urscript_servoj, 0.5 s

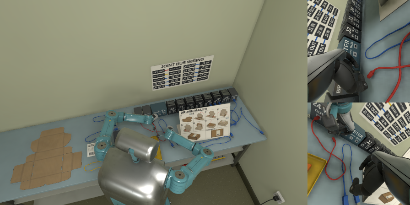R joints 68 26 -83 109 30 -79 72, 476 -39 91, 0 1 -100, 98 20 0, 17, tips 17 25 106, 17 69 107, 6 43 74. L joints 81 29 -102 89 34 -63 59, 574 153 52, 8 30 -95, -96 28 0, 14, tips 17 -27 106, 17 -68 108, 6 -44 74. Torso joints 353. Base. Camera -273 -296 1492, 57 28 -78, 39 -92 -5
servoj([1.1897, 0.4536, -1.4518, 1.8997, 0.5321, -1.3851, 1.2526]) # right
rq_move(211) # right
set_thumb([0.017, 0.025, 0.106]) # right
set_index([0.017, 0.069, 0.107]) # right
set_middle([0.006, 0.043, 0.074]) # right
servoj([1.4165, 0.4975, -1.7818, 1.5527, 0.5943, -1.1045, 1.0325]) # left
rq_move(217) # left
set_thumb([0.017, -0.027, 0.106]) # left
set_index([0.017, -0.068, 0.108]) # left
set_middle([0.006, -0.044, 0.074]) # left
set_torso([0.353])
set_base([0.000, 0.000, 0.0000])

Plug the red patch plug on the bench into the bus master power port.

rq_move(210) # right
set_middle([0.006, 0.044, 0.073]) # right
servoj([1.3478, 0.5759, -1.7682, 1.4538, 0.7377, -0.7427, 0.8260]) # left
set_thumb([0.018, -0.026, 0.106]) # left
set_middle([0.006, -0.043, 0.075]) # left
